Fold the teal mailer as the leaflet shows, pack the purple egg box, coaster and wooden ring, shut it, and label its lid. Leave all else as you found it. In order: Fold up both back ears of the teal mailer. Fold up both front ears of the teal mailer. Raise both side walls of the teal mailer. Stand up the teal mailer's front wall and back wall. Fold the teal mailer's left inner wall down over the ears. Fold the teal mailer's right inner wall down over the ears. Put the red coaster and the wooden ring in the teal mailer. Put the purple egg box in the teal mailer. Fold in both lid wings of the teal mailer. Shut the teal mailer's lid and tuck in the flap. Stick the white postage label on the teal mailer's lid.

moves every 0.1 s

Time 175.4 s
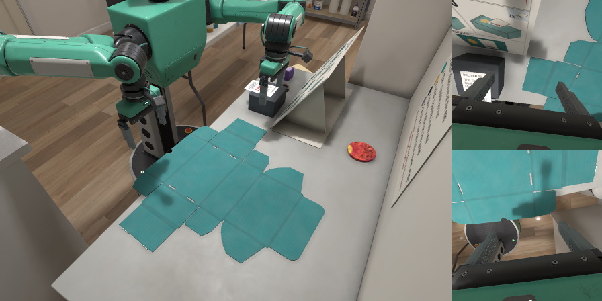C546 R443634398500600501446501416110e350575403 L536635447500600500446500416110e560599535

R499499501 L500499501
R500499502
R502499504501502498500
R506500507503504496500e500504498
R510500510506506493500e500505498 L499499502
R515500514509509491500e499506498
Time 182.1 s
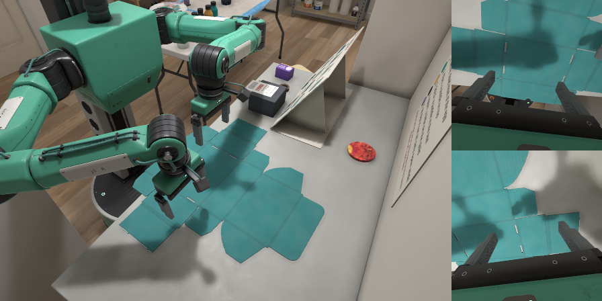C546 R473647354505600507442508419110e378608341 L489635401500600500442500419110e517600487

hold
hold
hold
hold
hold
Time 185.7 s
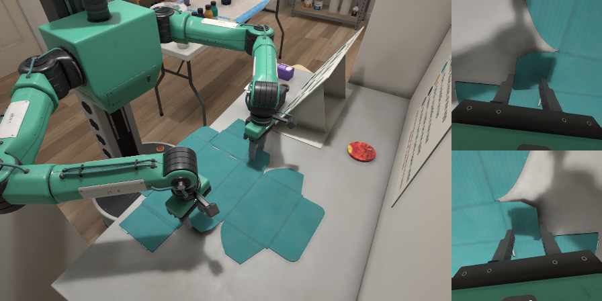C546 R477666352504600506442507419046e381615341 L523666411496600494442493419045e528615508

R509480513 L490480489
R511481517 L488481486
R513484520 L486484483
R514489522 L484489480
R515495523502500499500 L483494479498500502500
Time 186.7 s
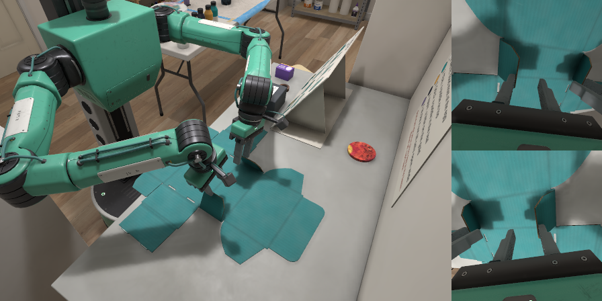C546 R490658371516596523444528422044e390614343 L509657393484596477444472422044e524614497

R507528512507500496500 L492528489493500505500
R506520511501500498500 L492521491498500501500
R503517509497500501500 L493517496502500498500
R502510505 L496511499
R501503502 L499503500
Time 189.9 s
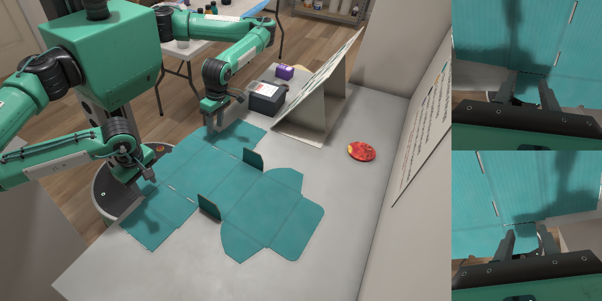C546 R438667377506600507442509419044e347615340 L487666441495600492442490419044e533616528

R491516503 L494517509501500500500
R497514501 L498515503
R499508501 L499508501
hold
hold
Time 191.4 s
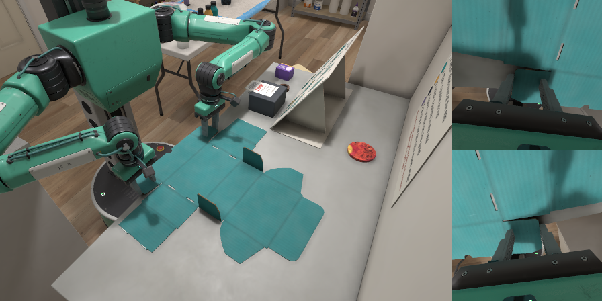C546 R437669380504600506441507419046e350616339 L484669441496600494442493419046e532617524

R507481511 L493481492
R509480513 L491480489
R512482517 L488482485
R514485520 L487485483
R515489522 L485489480
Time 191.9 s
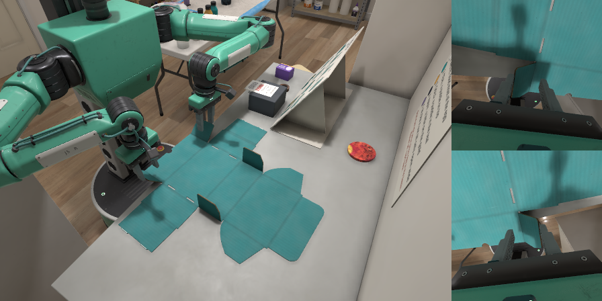C546 R441658386504600505441506419046e358612339 L480658435496600494442493419045e531611517

R516494522503499498500e523497500 L484494479
R516499523506499496500e516500500 L484499478495500504500
R516503523509500494500 L484503478491501507500
R515508521512500492500 L485509480487501509500
R514513519514500490500 L487514482486500510500
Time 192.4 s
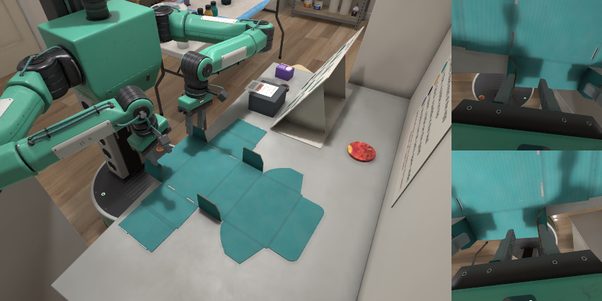C546 R449655397511598516442519421043e365613339 L471654424489598483442480421042e529613509

R511520516511500492500 L490521485489500508500
R509525512507500495500 L492527488494500505500
R507521510501500498500 L492521491498500501500
R503518508497500501500 L494518495502500498500
R502511505 L497511499
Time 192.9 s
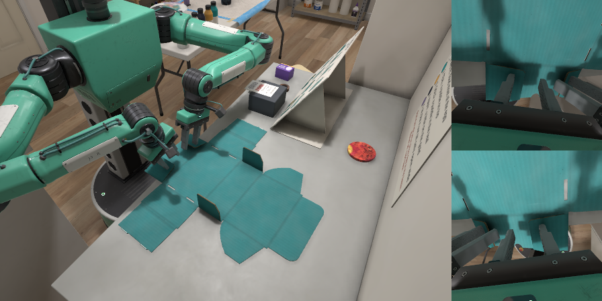C546 R454666403517595524444530423044e366620339 L467666418482595476444470423043e528623508

R501503502 L499504501
hold
hold
hold
R497487499 L501487504
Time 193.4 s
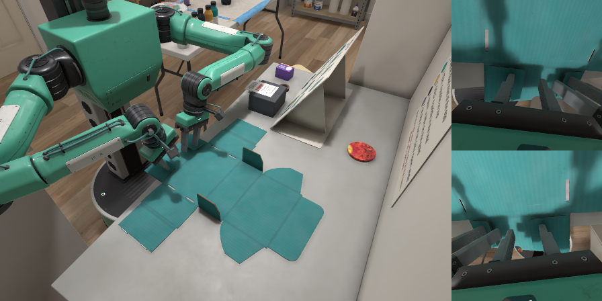C546 R454667403517596524444529423044e367620339 L467667418483596476444471423044e528623508

R495475496 L504475508e504485507
R492467492 L507467511e506480512
R490465487 L511465515
R485472475496500503500 L520472522504500497500
R482483463492500505500e482487499 L530483530507500494500
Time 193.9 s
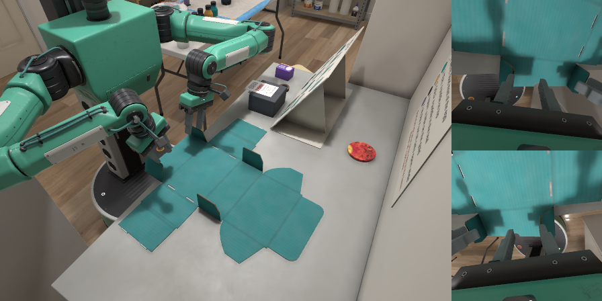C546 R449652396516596522443527422044e360614339 L473652425484596478444473422044e530613514

R483495455492500506500e479492499 L538494531507500494500
R486504451494500505500e479498500 L543504530507500496500
R490513451495500504500e480502501 L544513526505500497500
R492518451496500502500 L544518523503500498500
R494519453497500502500 L543520521503500498500
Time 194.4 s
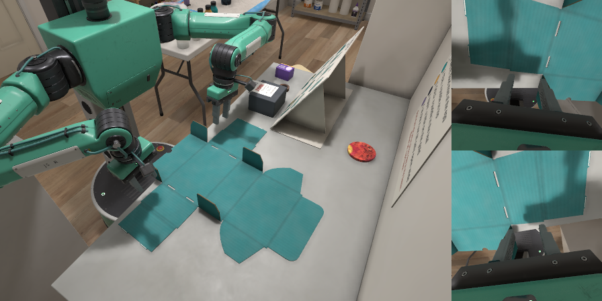C546 R442655369508599512442514420044e348612339 L496655440491599488442485420044e533613532

R494520453497500502500 L544520521503500498500
R494520454497500502500 L543520521502500498500
R494519456497500501500 L541519520502500498500
R496519466497500501500 L531519515
R497519478 L520519510501500499500
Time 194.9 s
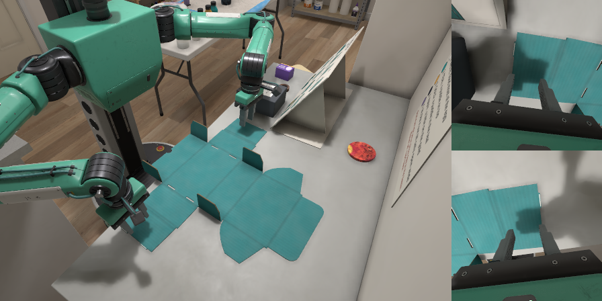C546 R440667346505600508442509419044e343616340 L518666450494600492442490419044e533617546

R499517490 L509517505
R499513498 L503514502
R500507502 L500508501
R500503502
hold
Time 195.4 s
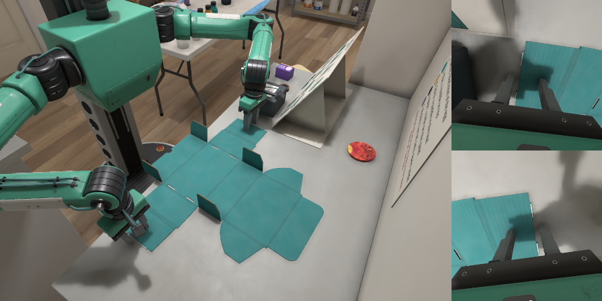C546 R439672343505600506442508419044e343617340 L520671451495600493441491419043e533620547

hold
R501502505 L497503498
R503502508 L494503495
R505501511e505498499 L492502493
R505501511 L491501492
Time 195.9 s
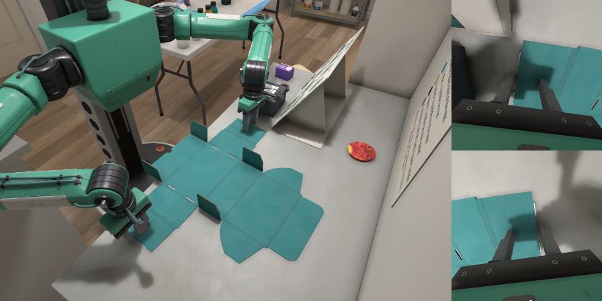C546 R440672344504600506442507419045e344617340 L519671449496600494442493419045e533620545

R503499508 L493500495
R501498506 L495498497
R501494506 L495495497
R502490506 L495491497
R503487507 L495487496
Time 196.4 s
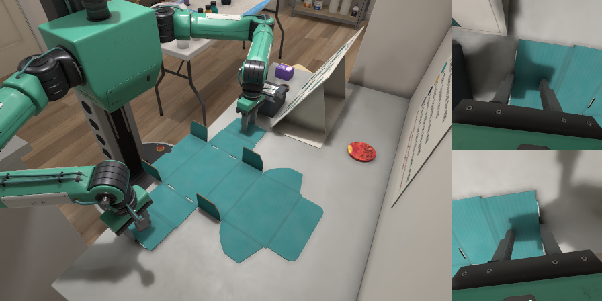C546 R440671345504600506442507419046e344616340 L519671449496600495442493419046e533619544

R504484508502500498500 L494484495497500501500
R506483509503500497500 L493483493496500502500e500493496
R505484509504500497500 L493484494496500503500
R500495502504499497500 L498495500496500503500
R495509494504499498500 L504509508496500503500
